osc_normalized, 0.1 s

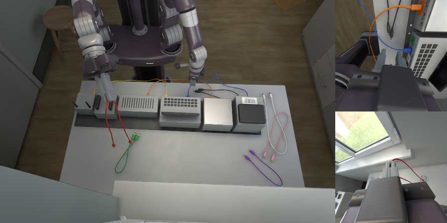R 610 24 535, 87 34 -37, 21 -91 -35, 3. L 282 314 116, -1 0 -100, 98 -18 0, 30. Base. Camera 918 227 1139, -41 -4 -91, -4 100 -2

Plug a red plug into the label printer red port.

[-0.065, 0.002, -0.001, 0.015, 0.012, -0.001, 0.99, 0.000, 0.000, 0.000, 0.000, 0.000, 0.000, 0.35, 0.000, 0.000, 0.000]
